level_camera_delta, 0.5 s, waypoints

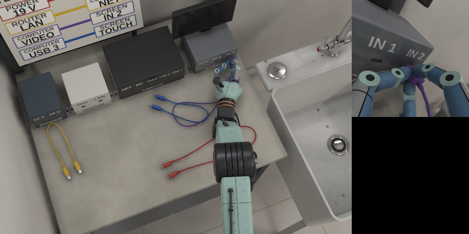R 209 1403 749, 13 4 99, 99 -2 -12, 6, tips 0 -8 144, 10 5 146, -12 5 147. Base. Camera 1454, 1 93 36, 100 -1 0

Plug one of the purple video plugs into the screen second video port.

R498501510500500500497t500510495i479488486m522489486
